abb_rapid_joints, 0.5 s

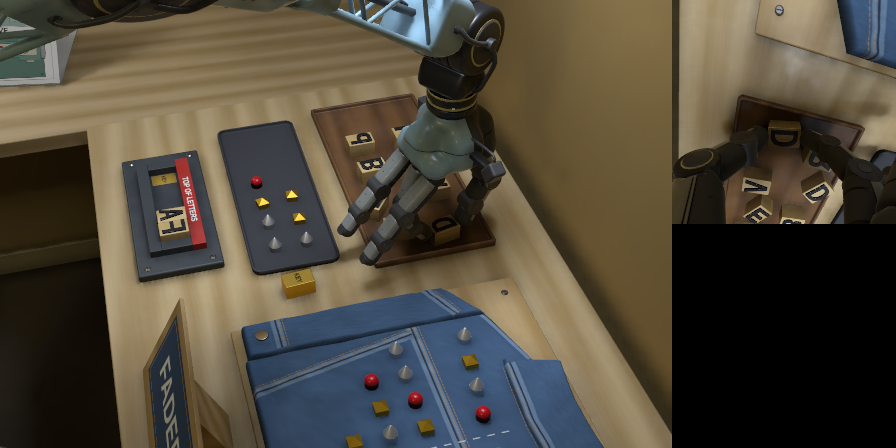R joints 8 62 44 85 -49 54 -159, 784 248 12, -1 0 -100, -87 -49 0, 35, tips 0 -30 176, 30 124 157, 0 28 178, -30 124 157. Torso joints 495. Camera 709 -760 873, -5 76 -65, 100 4 -2
MoveAbsJ [7.9,61.7,43.7,84.9,-48.6,53.8,-158.8], vmax, fine, tool0;
g_MoveTo 35.0;
Set_thumb [0.0,-30.1,176.1];
Set_index [30.3,124.4,157.0];
Set_middle [0.0,28.2,178.2];
Set_ring [-30.3,124.2,157.4];
Set_torso [494.8];

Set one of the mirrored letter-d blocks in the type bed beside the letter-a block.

MoveAbsJ [9.7,54.3,45.6,93.8,-46.3,52.7,-154.2], vmax, fine, tool0;
g_MoveTo 17.8;
Set_thumb [0.0,-17.2,172.5];
Set_index [30.3,109.5,168.8];
Set_middle [0.0,10.2,172.2];
Set_ring [-30.3,109.3,169.2];
